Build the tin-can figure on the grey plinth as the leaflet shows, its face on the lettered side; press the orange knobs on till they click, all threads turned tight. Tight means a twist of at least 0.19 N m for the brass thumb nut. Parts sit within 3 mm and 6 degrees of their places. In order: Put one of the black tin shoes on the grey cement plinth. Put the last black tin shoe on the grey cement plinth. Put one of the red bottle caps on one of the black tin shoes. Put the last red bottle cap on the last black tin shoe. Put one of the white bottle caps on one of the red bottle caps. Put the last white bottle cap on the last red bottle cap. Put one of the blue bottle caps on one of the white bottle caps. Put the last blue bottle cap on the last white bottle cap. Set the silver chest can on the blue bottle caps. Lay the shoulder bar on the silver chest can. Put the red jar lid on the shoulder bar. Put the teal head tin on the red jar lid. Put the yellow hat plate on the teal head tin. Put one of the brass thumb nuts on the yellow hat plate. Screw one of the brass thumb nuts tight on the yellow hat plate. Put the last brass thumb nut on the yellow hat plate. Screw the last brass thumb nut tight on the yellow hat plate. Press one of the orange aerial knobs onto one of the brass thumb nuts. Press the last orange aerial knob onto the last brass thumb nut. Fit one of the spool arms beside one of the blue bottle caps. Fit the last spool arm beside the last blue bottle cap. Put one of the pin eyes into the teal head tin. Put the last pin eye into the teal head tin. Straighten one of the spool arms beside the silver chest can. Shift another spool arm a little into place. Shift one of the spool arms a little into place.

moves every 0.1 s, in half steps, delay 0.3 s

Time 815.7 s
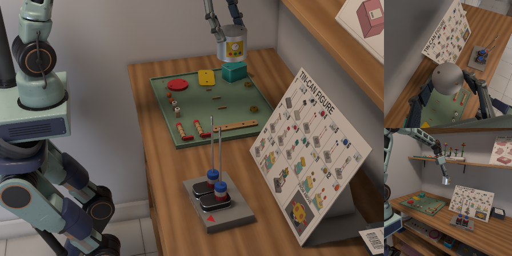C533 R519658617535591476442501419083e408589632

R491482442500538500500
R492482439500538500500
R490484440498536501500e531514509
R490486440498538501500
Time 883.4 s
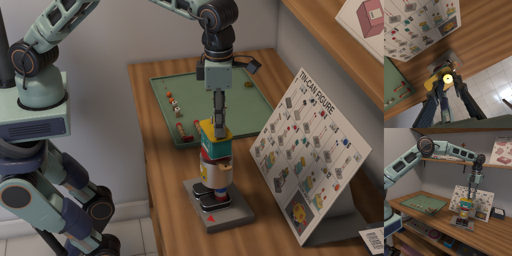C533 R509687541501600500484500401025e440612595

R502500499500602500500
R500500500500602500500e516510519
R500500500500606500500
R500500500498606501500
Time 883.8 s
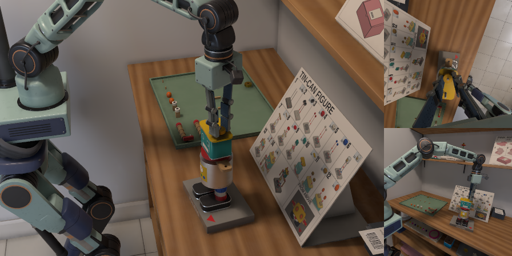C533 R509687541501600500419501441025e442613598

R500500500500600500500
R500500500500576500500
R500500500501550502500
R500500500500538500500
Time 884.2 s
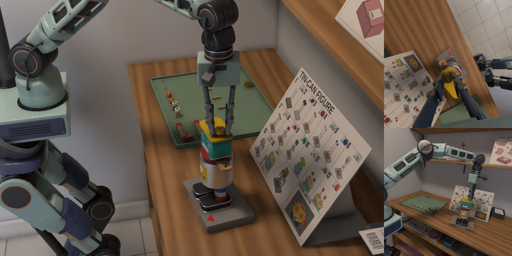C533 R509687541501600500401501514025e445615601

R500500500500536500500
R500500500500534500500
R500500500500538500500
R500500500501562502500
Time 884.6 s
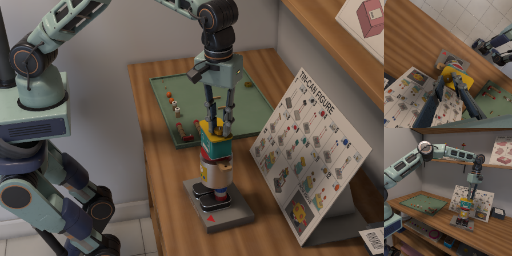C533 R509687541501600500414501551025e447616603

R500500500501588502500
R500502500500602500500
R500502500498604501500
R500502500499606503500
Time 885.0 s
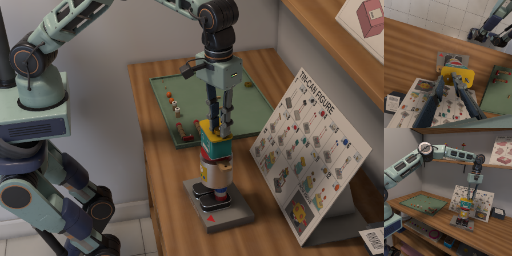C533 R509687541501600501440500580025e448617604

R500502500500600500500
R500500500500584500500
R500500500500564500500
R500500500500536500500
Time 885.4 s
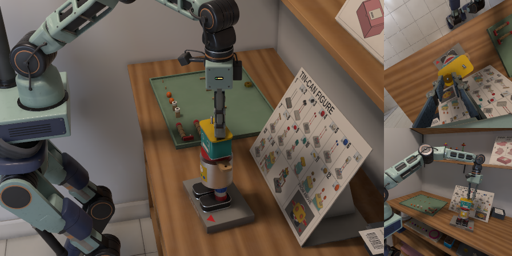C533 R509687541501600500514499599025e450619606

hold
hold
R500500500500476500510e503502501
R500500500500448500500
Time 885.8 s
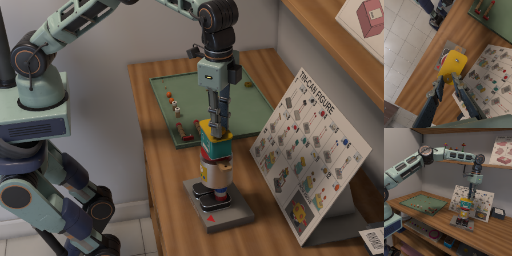C533 R509687541501600500551499586025e451621607

R500500500500424500500
R499500498500406500500
R499500498500396500500
R500500500500396500500
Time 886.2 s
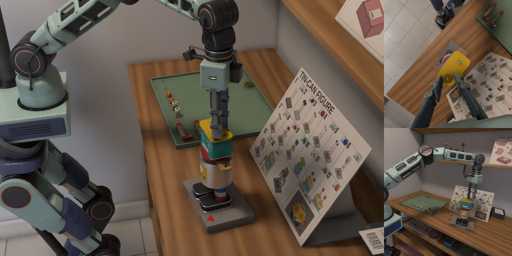C533 R510687541501600500528499596035e452621607

R500500500500396500500
R500500500500396500500
R500500500499396498500
R500500500500396500500
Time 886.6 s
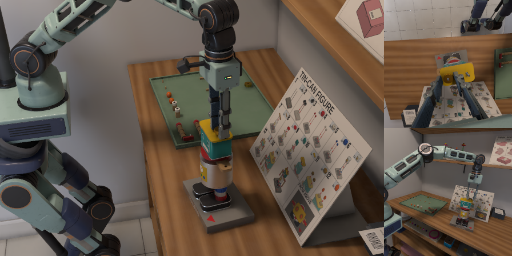C533 R509687541501600500453500588035e449618605

R500500500500396500500
R502500499500396500500e493494490
R500500500500396500500
R501500502500396500500
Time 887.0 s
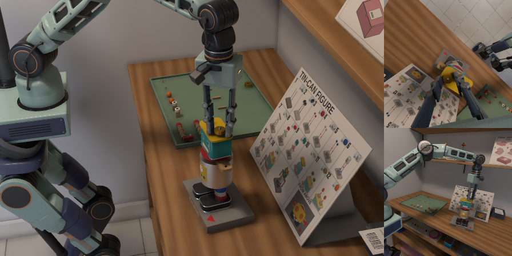C533 R509687541501600500404501529035e446616602

R500500500502394499500
R498498501500394500500
R500500500500396500500
R501500502500396500500
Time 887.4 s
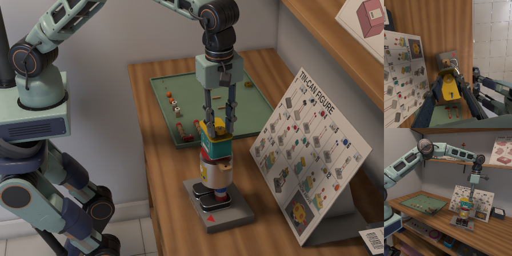C533 R510687541501600500411501453035e444614600

R499500498500396500500
R500500500500396500500
R500500500500394500500
R500500500500396500500
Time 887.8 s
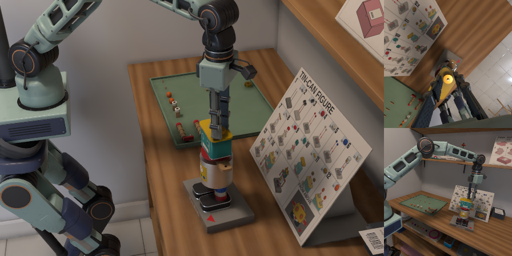C533 R510687541501600500461500408035e441613596

R500500500500394500500
R500500500500396500500
R500500500500396500500
R500500500500396500500e494500492
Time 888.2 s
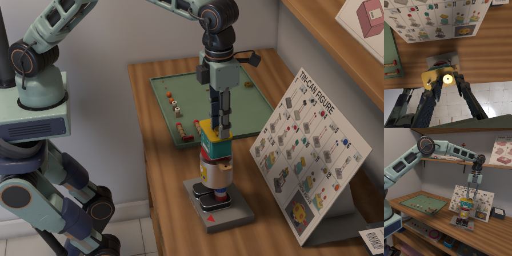C533 R509687541501600500546500411035e439612593

R500500500500396500500
R501500502500396500500
R500500500500394500500
R500500500502398499500
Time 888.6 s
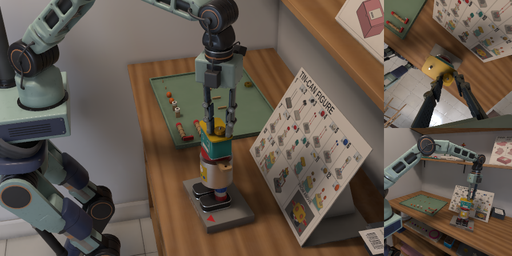C533 R510687541501600500595499469035e437612590

R500500500502418499500
R499500498500442500481
R500500500500490500500
R500500500500536500500
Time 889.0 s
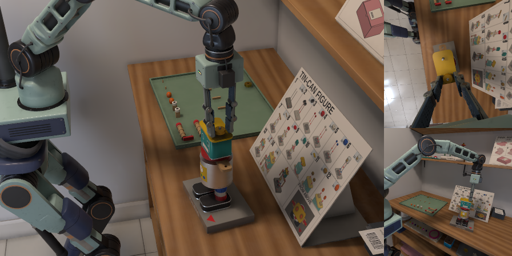C533 R510687541501600500590499544035e435612587

R500500500500574500500
R500500500500596500500
R500500500500604500500
R500500500500604500500
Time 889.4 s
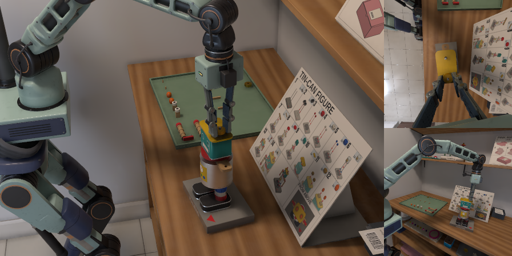C533 R509687541501600500591499540025e435612586

R500500500500606500500
R501500502498604501500
R500500500501604502500
R502500499500604500500
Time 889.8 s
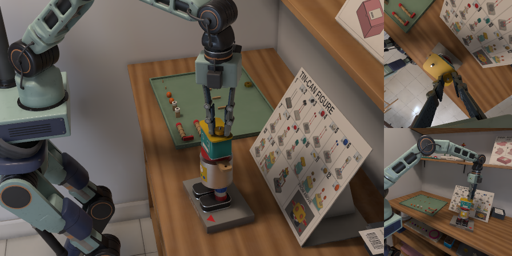C533 R509687541501600500594499465025e436612589

R502500499500604500500
R502500499500604500500
R502500499500602500500
R502500499500602500500
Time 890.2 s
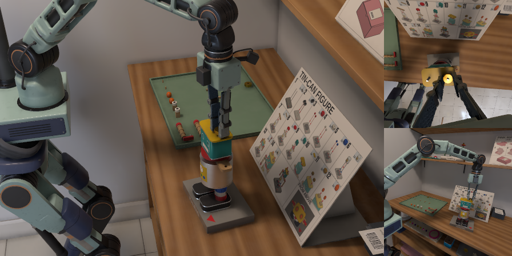C533 R509687541501600500551500414025e438612592

R502500499500604500500e516506519
R502500499500606500500
R502500499500604500500
R502500499500606500500
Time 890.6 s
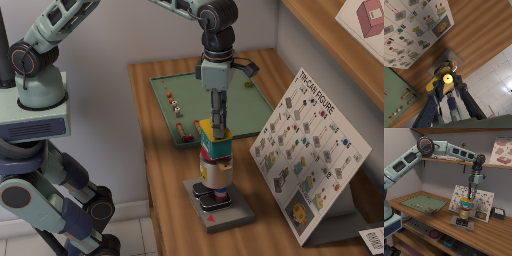C533 R509687541501600500466501406025e440612595

R502500499500604500500
R502500499498604501500
R502500499498604501500
R501500497500604500500
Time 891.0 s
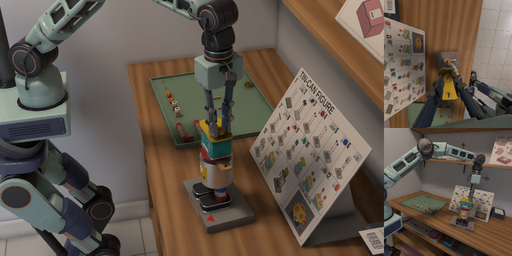C533 R509687541501600501409501458025e443614599

R499500498500606500500
R499500498500606500500
R499500498500604500500
R499500498501604502500
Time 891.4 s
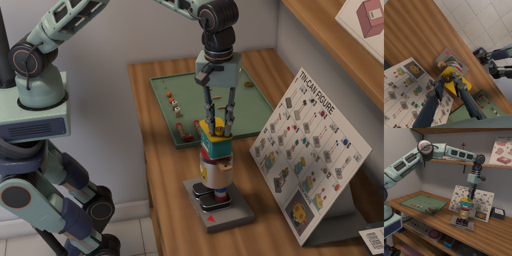C533 R509687541501600501406501534024e446615602

R500500500499604503500e519518515
R500500500499606503500
R500500500498606501500
R499500498500600500500
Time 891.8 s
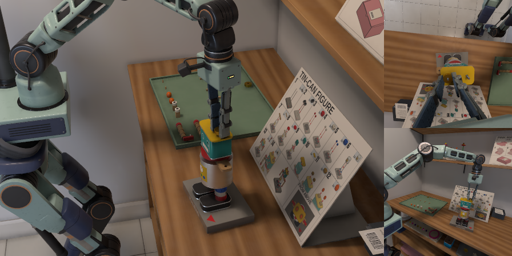C533 R510687541501600501456500590024e448617604

R499500498500586500500
R500500500500564500500
R500500500500536500500
hold
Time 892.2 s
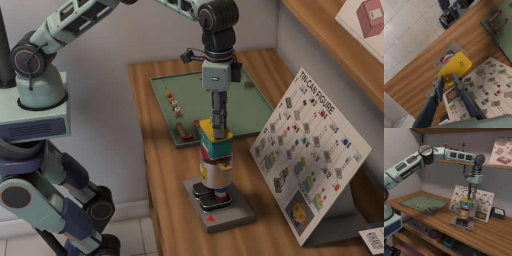C533 R510687541501600501530499595024e451620607

hold
R500500500500476500510
R500500500500450500500
R500500500500422500500
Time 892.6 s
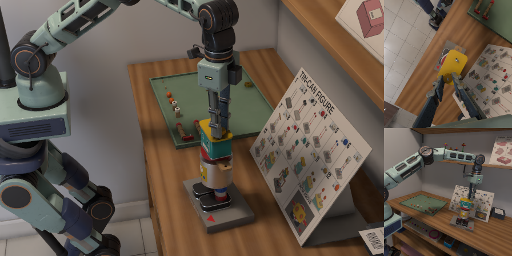C533 R510687541501600501551499586024e452621607

R500500500500406500500
R500500500500398500500e492492493
R500500500499396498500
R500500500499394498500
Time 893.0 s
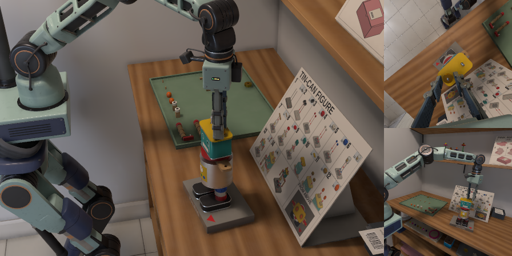C533 R509687541501600501510499599035e451620606

R500500500500396500500
R500500500500394500500
R500500500500394500500
R500500500500396500500
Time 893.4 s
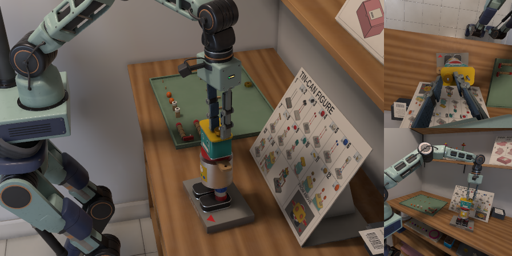C533 R509687541501600500437501578035e448617605

R500498500500396500500
R500500500500396500500
R500500500500394500500
R500500500500394500500
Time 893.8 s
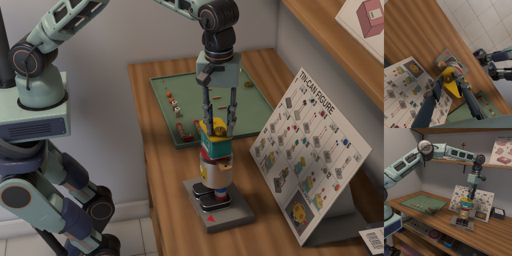C533 R510687541501600500401501511035e446615601

R500500500500396500500e491496491
R500500500500394500500
R500500500500398500500
R500500500500396500500
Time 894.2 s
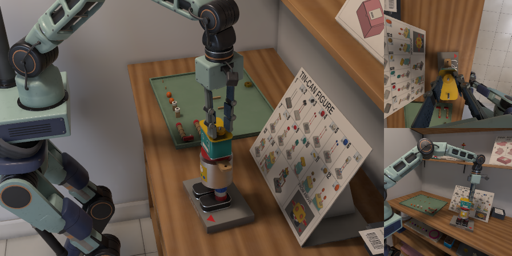C533 R510687541501600500422501437035e443614598

R500500500500396500500
R500500500500394500500
R500500500500396500500
R498500501500398500500
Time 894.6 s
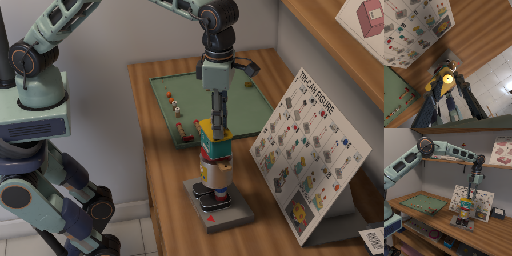C533 R510687541501600500489500401035e441613596

R500500500500396500500
R500500500500394500500
R500500500500398500500
R500500500500398500500
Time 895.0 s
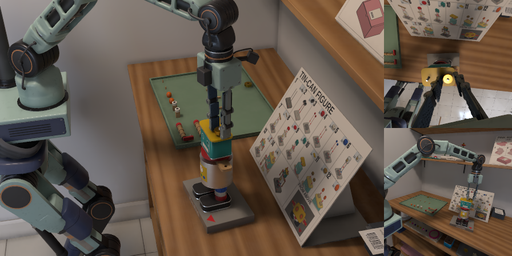C533 R509687541501600500562499422035e438612593

R500500500500396500500
R500500500500394500500
R500500500500400500500e495500491
R500500500500416500500
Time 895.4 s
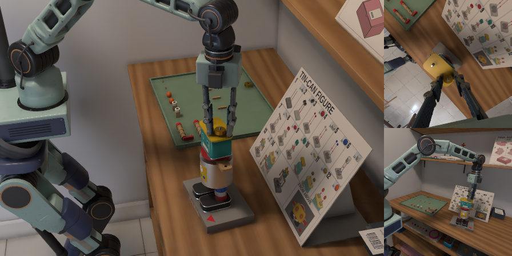C533 R509687541501600500598499478035e436612589

R500500500502442499481
R499500498500490500500
R500500500500536500500
R500500500500574500500
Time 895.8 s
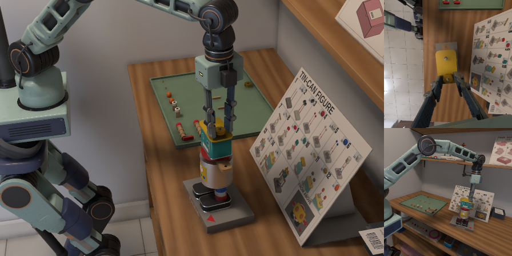C533 R510687541500600500588500548035e435612587

R500500500500596500500
R500500500500602500500
R500500500500604500500
R500500500500604500500
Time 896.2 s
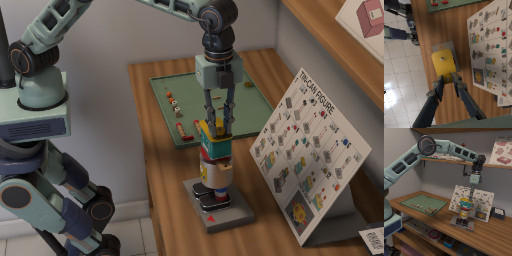C533 R509687541501600500597499523024e435612587

R500500500500604500500
R500500500501604502500
R500500500501606502500
R500500500500604500500
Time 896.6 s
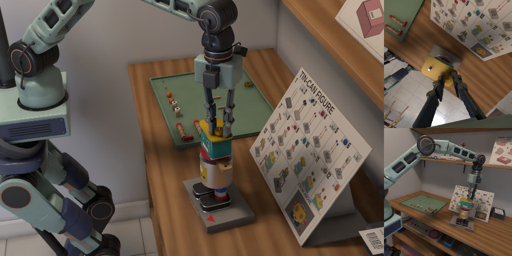C533 R509687541501600500585499448024e437611590

R500500500500606500500
R502500499500604500500
R502500499501604502500
R502500499501604502500
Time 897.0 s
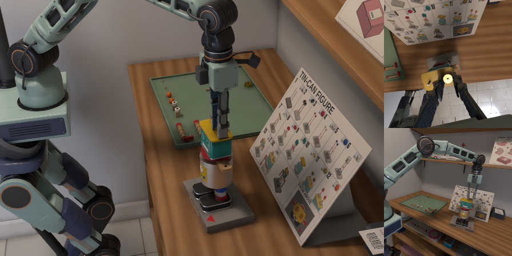C533 R509687541501600500523500403024e439612593

R500500500500604500500
R500500500497604499500
R500500500498604501500e515508521
R502500499500606500500
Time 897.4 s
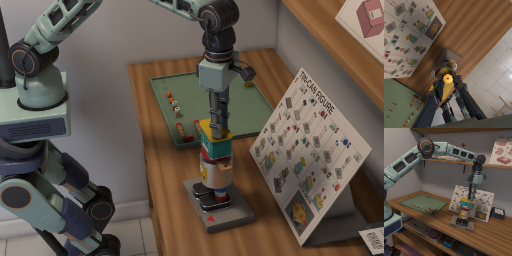C533 R509687541500600501448501415024e441613596

R502500499500604500500
R500500500500602500500
R500500500500604500500
R500500500500606500500
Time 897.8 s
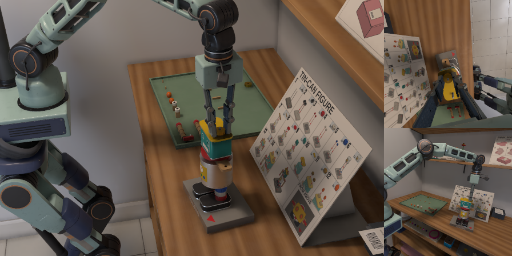C533 R509687541501600500405501467024e444614600

R499500498501604502500
R499500498501606502500
R499500498500606500500
R500500500498604501500
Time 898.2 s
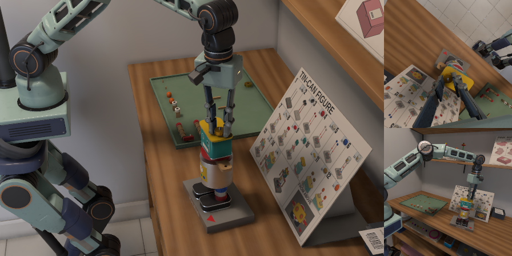C533 R509687541501600500414501551024e446616603

R500500500499604503500
R500500500501604502500e517516516
R500500500500600500500
R500500500498586501500
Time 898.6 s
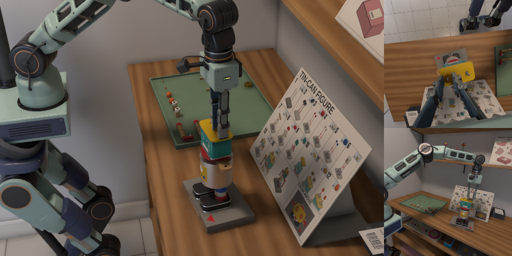C533 R510687541501600501467500594024e449618605

R500500500498562501500
R500500500500534500500
hold
R500500500500502500500
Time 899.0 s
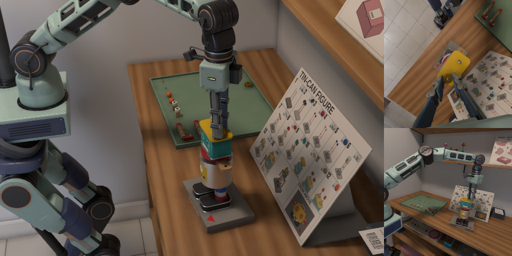C533 R510687541501600500542499591024e452621608

hold
hold
R500500500500476500510
R500500500500448500500
R500500500500424500500
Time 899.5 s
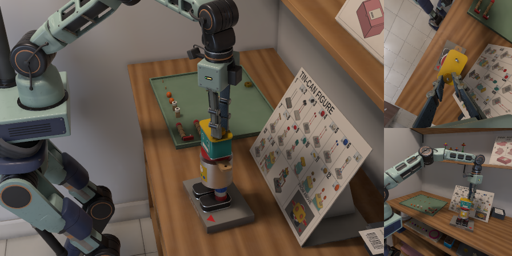C533 R510687541501600500551499586024e452621608

R500500500500404500500
R499500498500396500500
R500500500500398500500
R500500500500398500500
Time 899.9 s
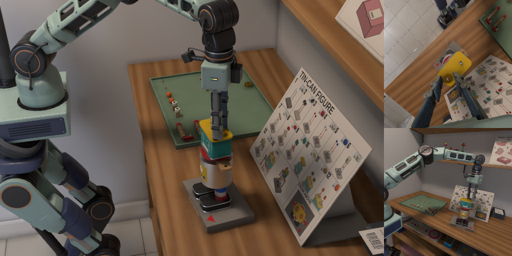C533 R510688541501600500519499598034e451620607

R500500500500396500500
R500498500499396498500e489490492
R498500501500394500500
R498500501500398500500
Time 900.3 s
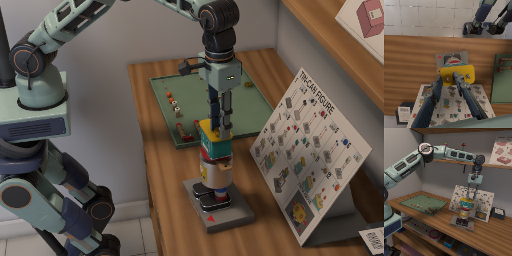C533 R510688541500600500445500583034e448617604

R501500497500398500500
R500500500500396500500
R501500502500396500500
R500500500500398500500
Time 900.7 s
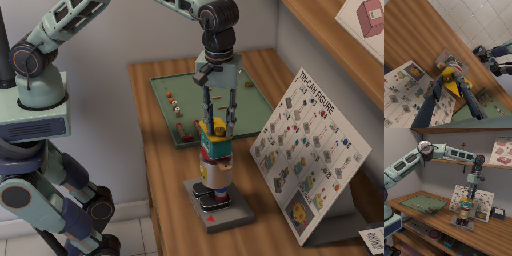C533 R509688541501600500402501521034e446615602

R499498498500396500500
R500500500502394499500
R501500502500396500500
R500500500500396500500
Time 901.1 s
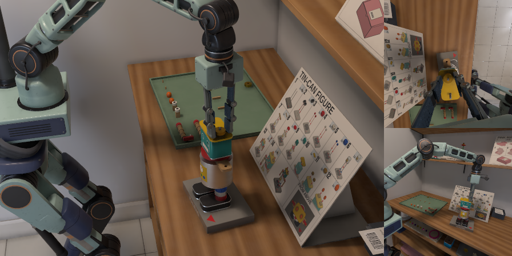C533 R510687541501600500411501455034e443614599

R500500500500394500500
R499500498500396500500e493498490
R500500500500396500500
R501500502500398500500
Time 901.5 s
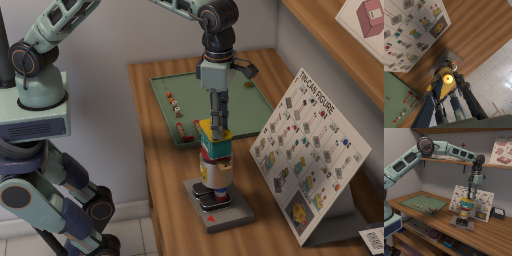C533 R510687541501600500478500402034e440612595

R500500500500394500500
R500500500500394500500
R500500500500398500500
R500500500500396500500
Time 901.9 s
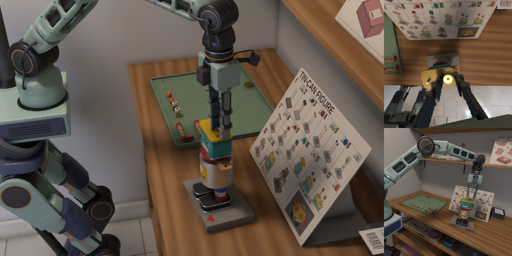C533 R510687541501600500544500410034e439612593

R500500500500396500500
R500500500500394500500
R500500500500398500500
R500500500500414500500
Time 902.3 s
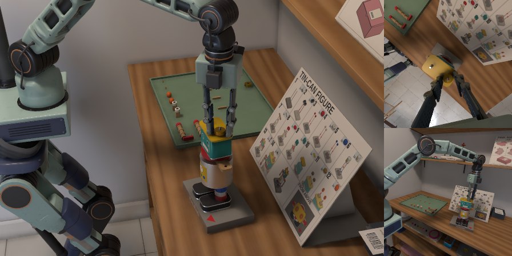C533 R509687541500600500597500477034e436612589

R500500500502442499481
R500500500502488499500
R500500500500538500500
R500500500500574500500
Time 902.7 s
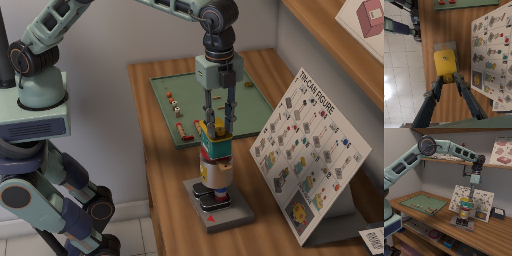C533 R509687541500600500588500547034e435612586

R500502500500596500500
R500500500500604500500
R500500500500606500500
R500500500500604500500
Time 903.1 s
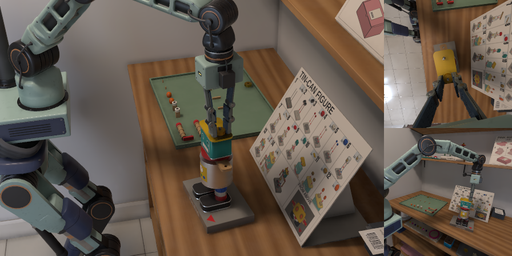C533 R509687541501600500595499531024e435612587

R500500500500602500500
R500500500501604502500e515504521
R500500500501606502500
R501500502499604503500
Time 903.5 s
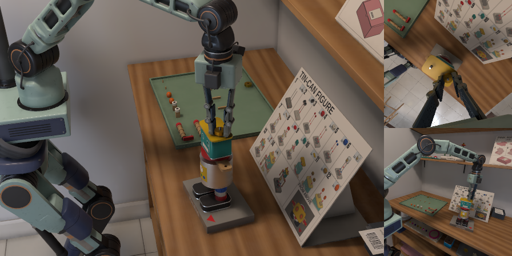C533 R509687541501600500589499455024e436611590

R500502500499604503500
R500502500500606500500
R500502500500606500500
R500502500500604500500
